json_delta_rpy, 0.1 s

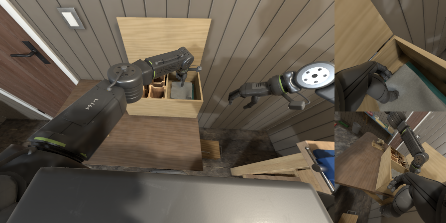R 407 -275 241, 0 1 -100, 42 91 1, 43, tips 12 12 104, 19 67 105, 5 67 106, -8 33 56, -18 33 50. L 639 -65 125, -26 2 -97, -96 7 26, 27, tips 13 -20 104, 20 -59 105, 6 -59 105, -8 -33 55, -18 -33 50. Base. Head 3 57. Camera 123 1 610, 54 3 -84, 5 -100 0

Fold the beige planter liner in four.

{"left": {"position": {"x": -0.1, "y": -0.2, "z": 2.5}}}
